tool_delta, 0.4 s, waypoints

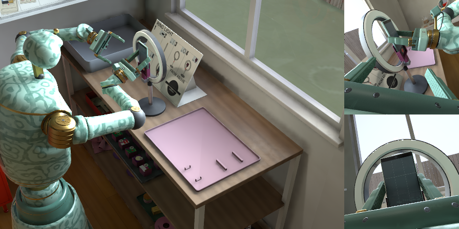R -134 1208 1863, 72 -46 52, 59 1 -81, 70. L -274 1244 1964, 80 13 -58, -52 63 -58, 110. Base. Camera 2328, 0 64 77, 100 0 0

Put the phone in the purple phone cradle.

R489500495500501499490 L500500501500500500500 B500500501
